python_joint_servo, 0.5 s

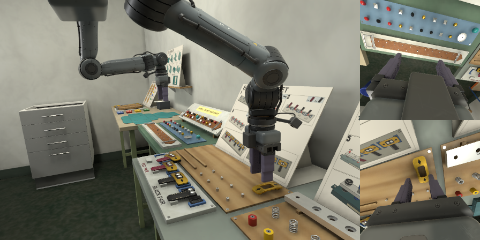R joints 19 42 -32 55 -58 -32 -106, 405 -463 856, -1 0 -100, -11 -99 0, 44. L joints -13 -2 9 113 3 -100 -12, 351 303 1003, 0 0 -100, 0 -100 0, 94. Torso joints 674. Base. Camera 28 -943 1130, 31 93 -20, 94 -33 -7
right.servo_j([0.328, 0.738, -0.567, 0.964, -1.008, -0.563, -1.852])
right.gripper.move(0.044)
left.servo_j([-0.225, -0.027, 0.157, 1.973, 0.050, -1.746, -0.208])
left.gripper.move(0.094)
torso.move(0.674)
base.move(0.000, 0.000, 0.000)

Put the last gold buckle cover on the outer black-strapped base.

right.servo_j([0.393, 0.715, -0.620, 0.854, -0.971, -0.525, -2.001])
left.servo_j([-0.225, -0.028, 0.158, 1.972, 0.050, -1.746, -0.209])
